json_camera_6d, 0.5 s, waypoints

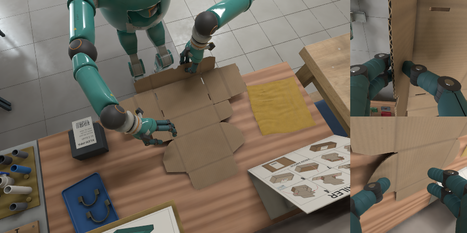R -35 75 773, 61 31 73, 73 -58 -36, 50, tips 0 -34 145, 12 33 147, -12 33 146. L 49 -193 867, -21 42 88, 37 87 -33, 0, tips 0 -1 143, 12 -14 146, -12 -16 145. Base. Camera 1646, 1 -36 -93
{"right": {"position": [-0.035, 0.075, 0.773], "rotation": [-0.308, -0.755, 0.579, 0.730, -0.578, -0.364], "gripper": 0.050, "thumb": [0.000, -0.034, 0.145], "index": [0.012, 0.033, 0.147], "middle": [-0.012, 0.033, 0.146]}, "left": {"position": [0.049, -0.193, 0.867], "rotation": [0.908, -0.256, 0.333, 0.366, 0.871, -0.327], "gripper": 0.000, "thumb": [0.000, -0.001, 0.143], "index": [0.012, -0.014, 0.146], "middle": [-0.012, -0.016, 0.145]}, "base": [0.000, 0.000, 0.000]}

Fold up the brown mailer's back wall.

{"right": {"position": [-0.041, 0.093, 0.772], "rotation": [-0.014, -0.895, 0.446, 0.737, -0.310, -0.600], "gripper": 0.050, "thumb": [0.000, -0.034, 0.145], "index": [0.012, 0.033, 0.147], "middle": [-0.012, 0.033, 0.146]}, "left": {"position": [0.049, -0.196, 0.859], "rotation": [0.908, -0.255, 0.333, 0.365, 0.872, -0.327], "gripper": 0.000, "thumb": [0.000, -0.020, 0.131], "index": [0.012, 0.008, 0.135], "middle": [-0.012, 0.004, 0.136]}, "base": [0.000, 0.000, 0.000]}
